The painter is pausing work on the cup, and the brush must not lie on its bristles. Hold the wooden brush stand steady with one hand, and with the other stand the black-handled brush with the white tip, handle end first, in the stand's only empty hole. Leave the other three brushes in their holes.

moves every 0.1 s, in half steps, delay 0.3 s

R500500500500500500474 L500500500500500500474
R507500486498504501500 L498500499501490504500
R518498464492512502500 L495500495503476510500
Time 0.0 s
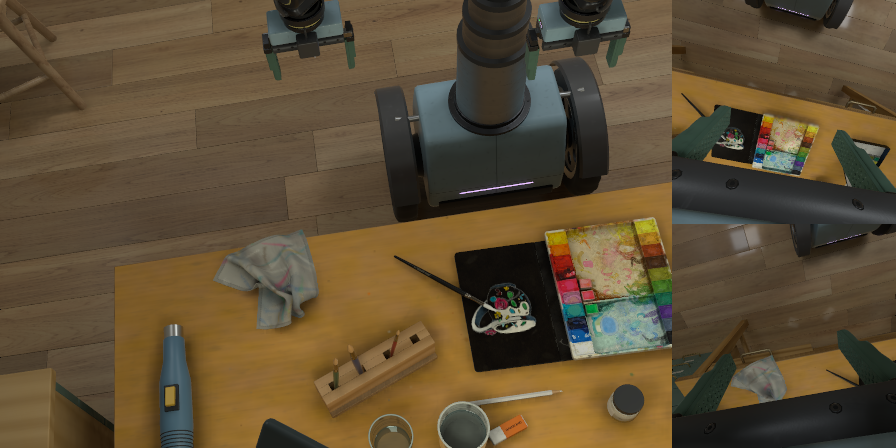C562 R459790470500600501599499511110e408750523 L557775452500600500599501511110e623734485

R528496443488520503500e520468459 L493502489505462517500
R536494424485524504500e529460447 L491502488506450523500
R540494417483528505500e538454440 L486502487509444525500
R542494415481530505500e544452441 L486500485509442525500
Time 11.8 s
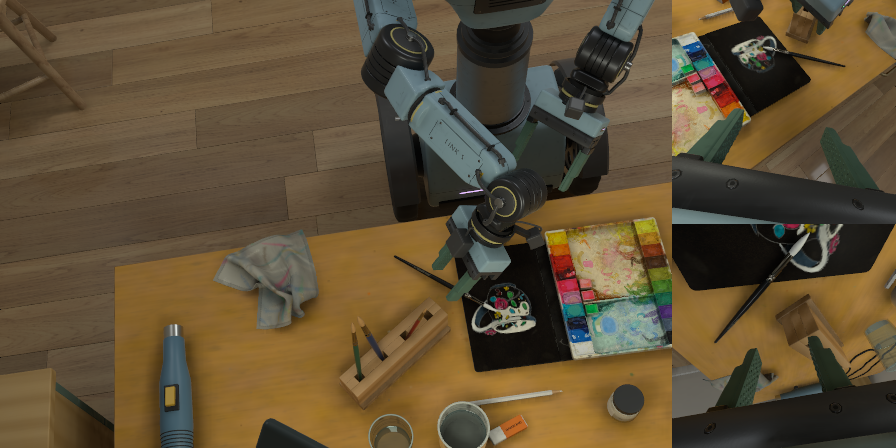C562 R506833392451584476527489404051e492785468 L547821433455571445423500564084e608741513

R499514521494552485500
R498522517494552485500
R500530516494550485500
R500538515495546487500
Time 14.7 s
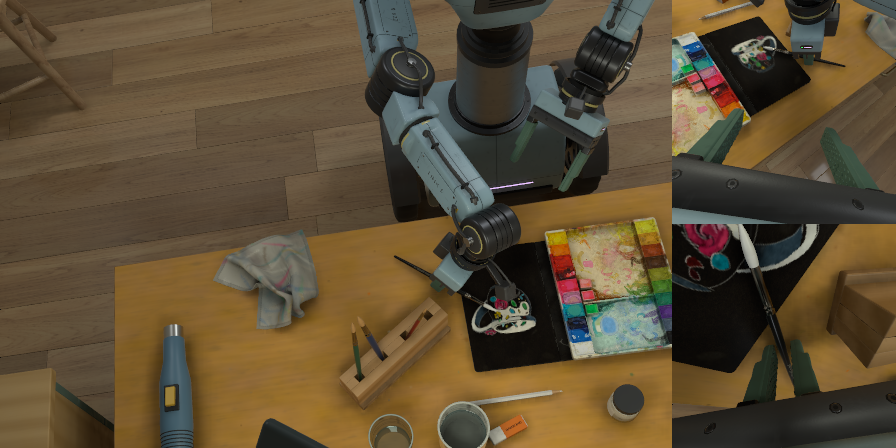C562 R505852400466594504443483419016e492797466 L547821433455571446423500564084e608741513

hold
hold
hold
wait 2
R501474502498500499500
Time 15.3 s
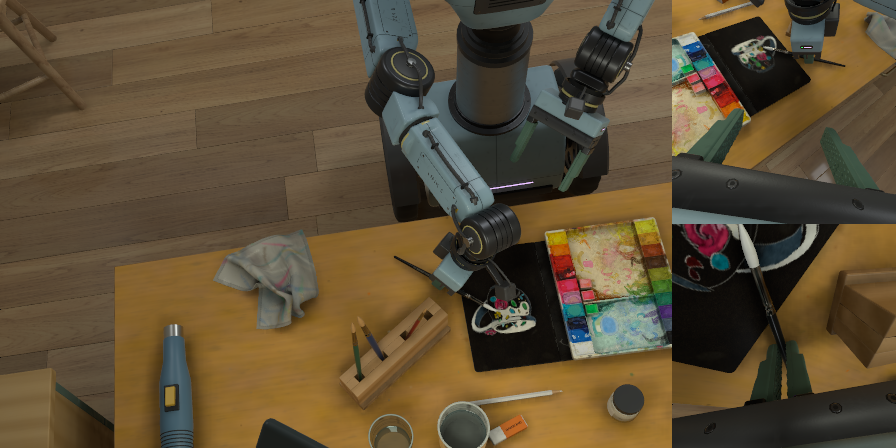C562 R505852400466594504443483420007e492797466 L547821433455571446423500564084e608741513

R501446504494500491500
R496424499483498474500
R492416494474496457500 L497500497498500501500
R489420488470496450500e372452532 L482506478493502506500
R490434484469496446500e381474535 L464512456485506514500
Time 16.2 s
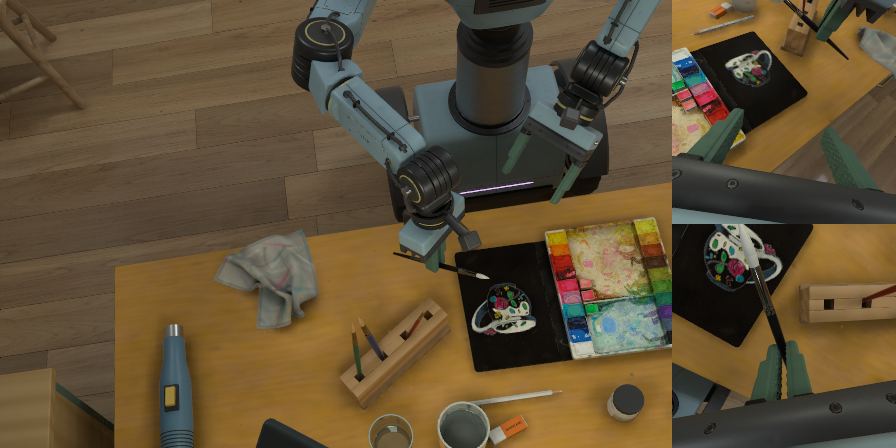C562 R503828397508597477439487422007e462783472 L541823426448563442425500566084e608745508

R481460476469496446500 L427528420476508521500
R479462476468496448500 L428530424478508520500
R476466479468496450500 L434532430484506517500
R474472480471496454500 L443532439488504511500
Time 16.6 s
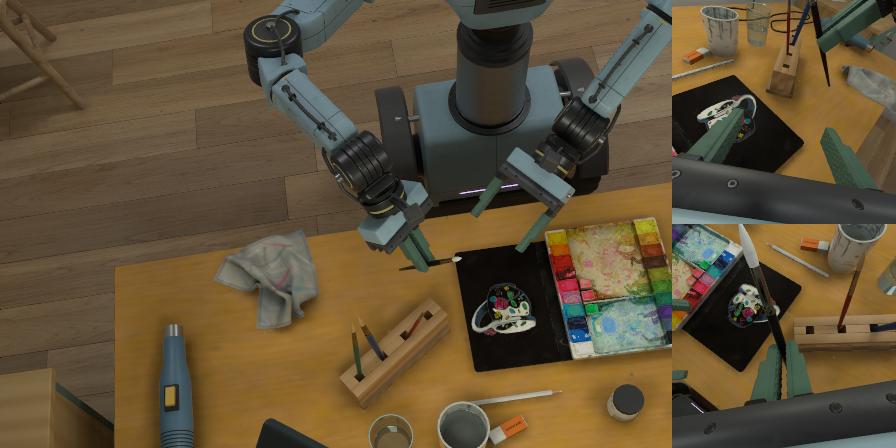C562 R499819393545578457437493423007e441788480 L526828408435541437430499572084e609765490

R472482480478496462500 L450528453491502506500
R473492482485498473500 L467522467
R483496490492500486500 L483512482
hold
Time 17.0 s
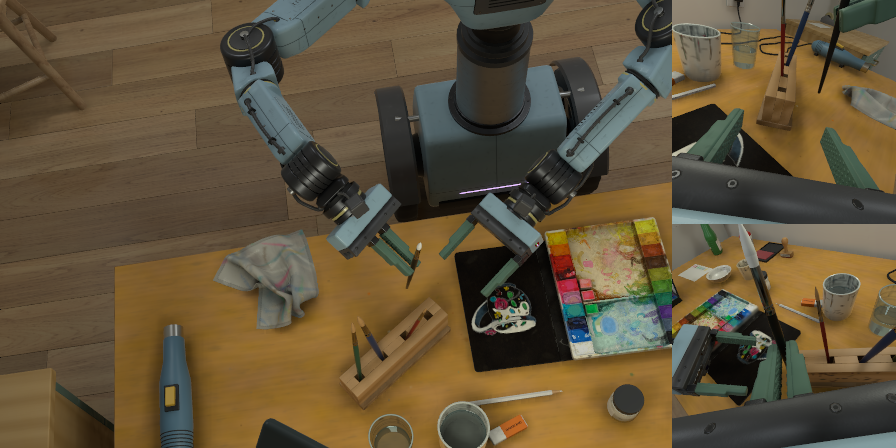C562 R494812388568546444437498422007e430800487 L513835394429527436433500574084e603793479

L500500500
hold
L498500499500500500483
L488500487499500502500
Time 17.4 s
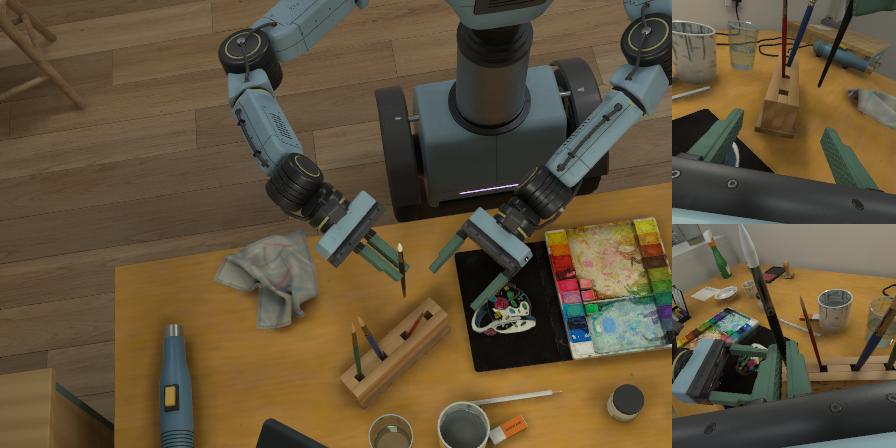C562 R491811386573537442437500422007e428805488 L510837390428526435433500574084e599803478

R500500500 L477502475497498503500
L469506467
R500500500 L466502465498498501500
R507500494e505492495 L478504471498498501500
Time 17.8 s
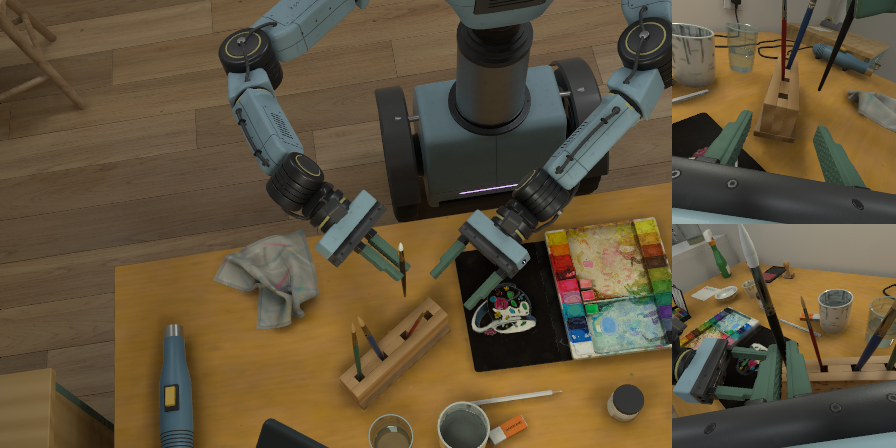C562 R491811386572537442437500422007e428805488 L508837388428525435433500574067e597805478

R515502488 L487510483500498500472
R523502484 L494510493
R526506481
R528504480
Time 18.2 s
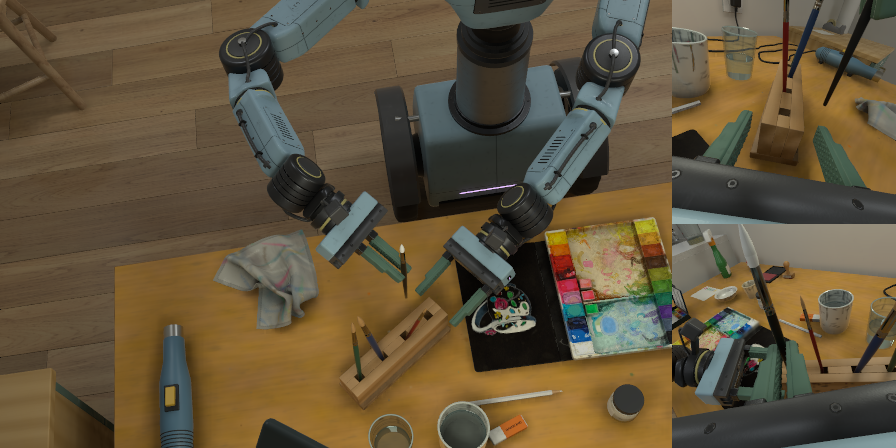C562 R492811385573537442438500422007e429805487 L502838382429524434432501573067e582818481

R524502481
R517502485
R514500490498500501500 L499498498500500500493
R507500494 L499498498500500500504
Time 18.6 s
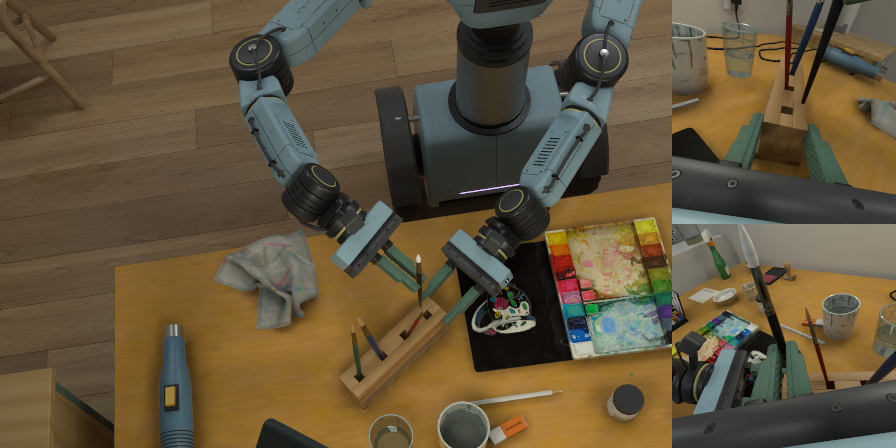C562 R497812381573537442438500422007e433804483 L502839382429524434432501573044e576819483

hold
L500500500
hold
hold
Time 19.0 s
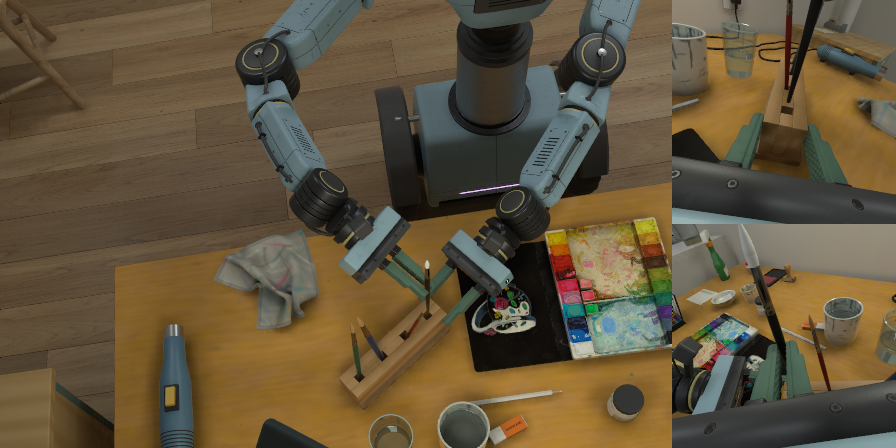C562 R500812379572537442437499422007e436804481 L502839381429525434432501573044e575818484

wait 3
R500502500
R498506501
R498510501
R499510502
R501510502
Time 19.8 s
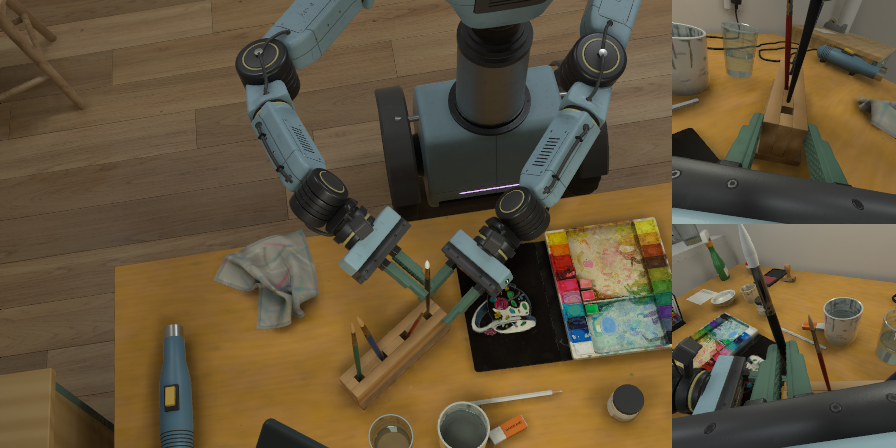C562 R500812379572537442437499422007e436804481 L502839381429525434432501573044e576819483

R500512500
R500512500
R500512500
R500512500
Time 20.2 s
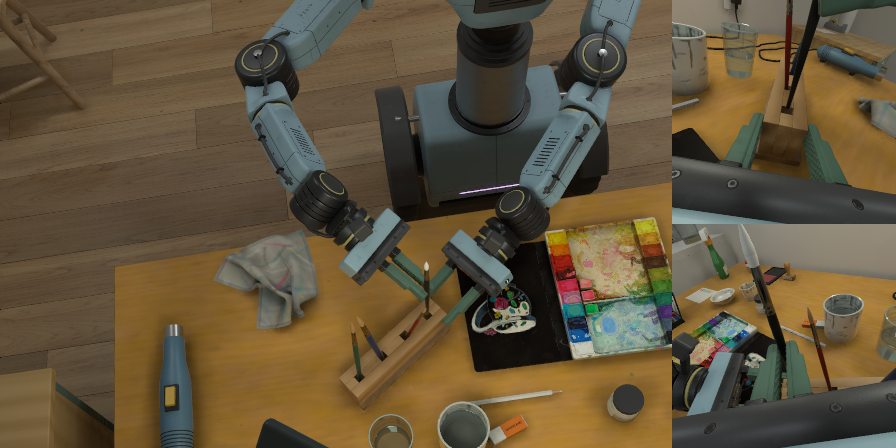C562 R500814379572537442437499422007e436805481 L502839381429525434432501573044e576819483

R500510500
R500510500
R500512500
R500512500
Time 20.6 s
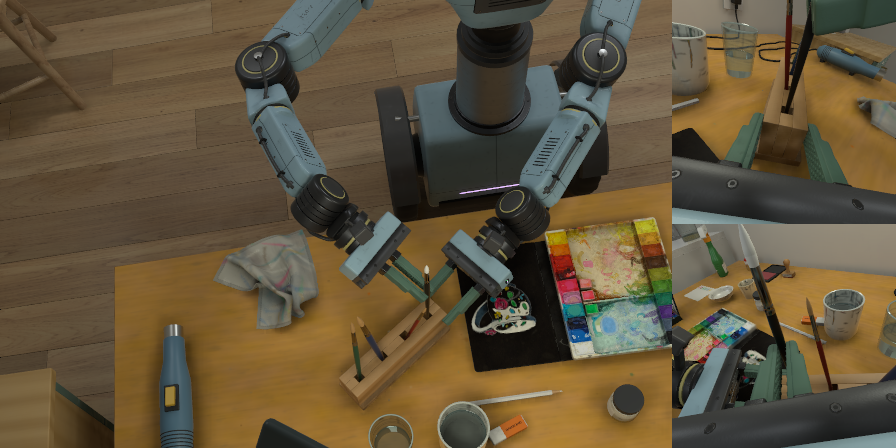C562 R500817379572537442437499422007e435807481 L502839381429525434432501573044e576819483

R500510500
R500510500
R500510500
R500510500
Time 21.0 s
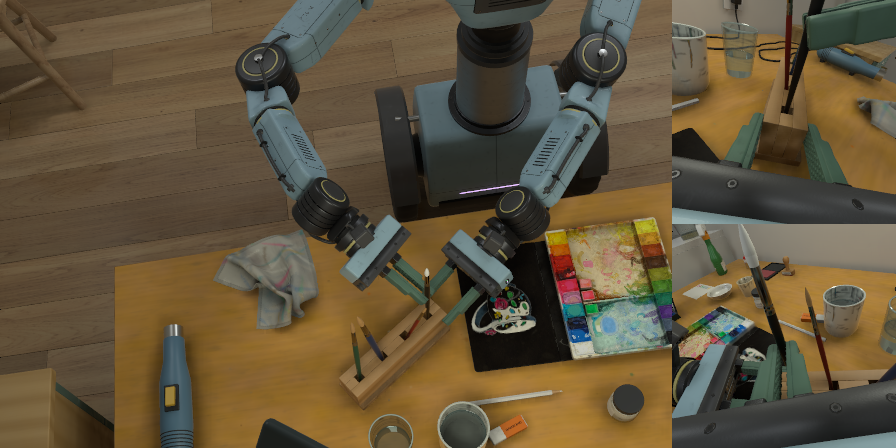C562 R500820379572537442437499422007e435808481 L502839381429525434432501573044e576819483

R500512500
R500512500
R500510500
R500510500
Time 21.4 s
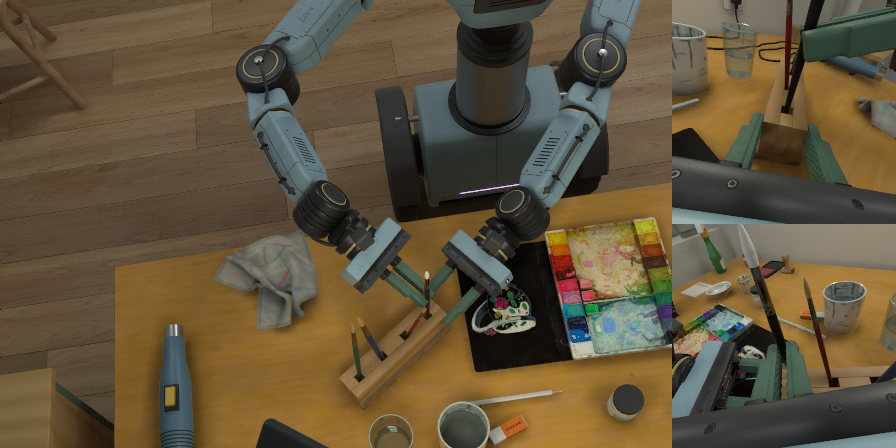C562 R500822379572537442437499422007e435809481 L502839381429525434432501573044e576819483

R501512502
R501512502
R500512500
R500510500
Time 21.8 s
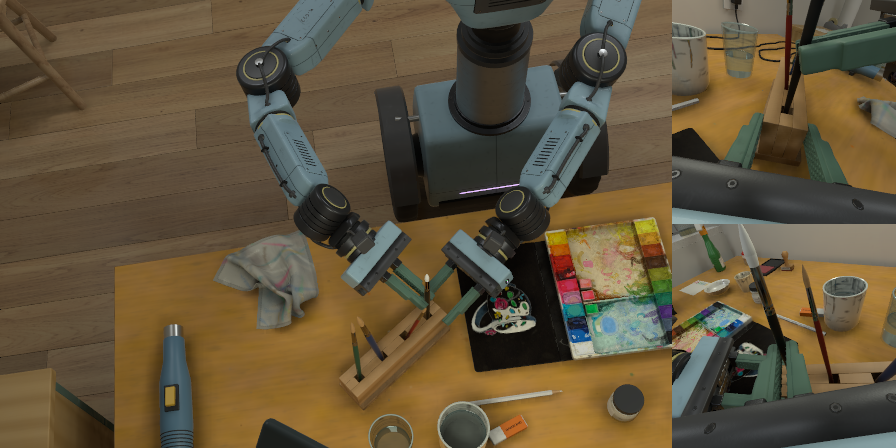C562 R499824379572537442437499422007e435811482 L502839381429525434432501573044e576819483

R500510500
R500510500
R500500500 L500500500
hold
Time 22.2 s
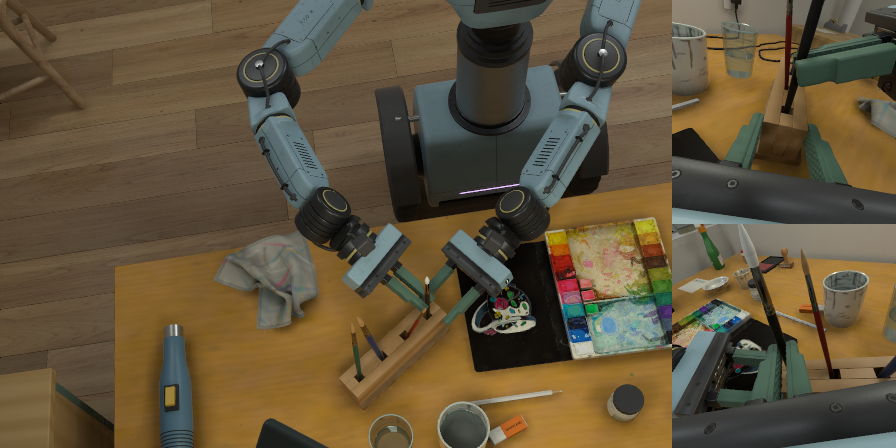C562 R500827379572537442437499422007e435812482 L502839381429525434432501573044e576819483

hold
hold
hold
hold
